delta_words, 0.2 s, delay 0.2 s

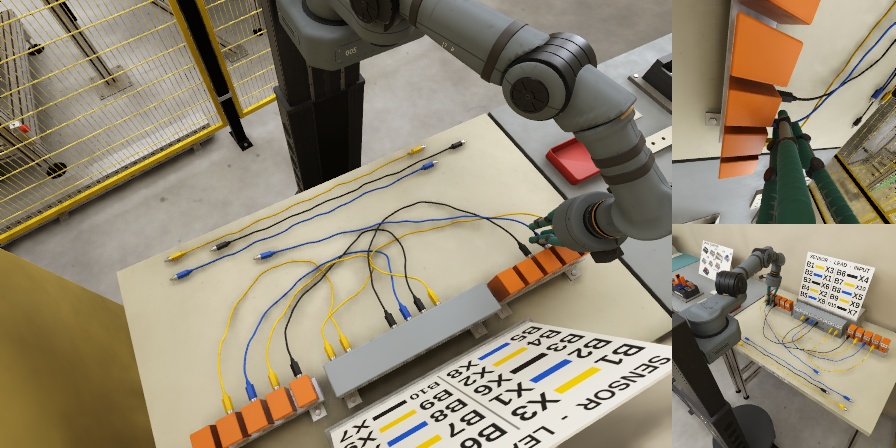R 415 750 348, -3 94 33, -100 -4 4, 18. Base. Camera 1683, -3 89 45, 100 4 0

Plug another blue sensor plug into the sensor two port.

R down 1 tipnear 1 tipright 1 close 9 B500500500
